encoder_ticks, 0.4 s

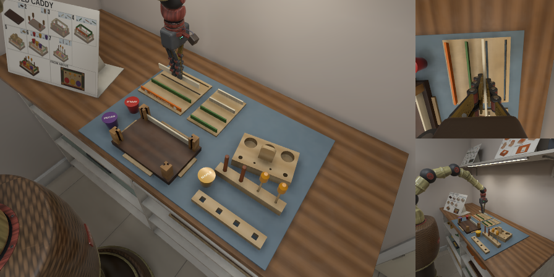R joints -32 44 21 61 0 53 -82, 659 399 83, 0 0 -100, 91 41 0, 5. Torso joints 312. Base. Camera 358 -326 695, 32 52 -79, 87 -49 3
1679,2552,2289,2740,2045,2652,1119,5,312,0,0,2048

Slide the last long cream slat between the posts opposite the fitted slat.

1704,2361,2363,2936,2047,2578,1093,0,312,0,0,2048
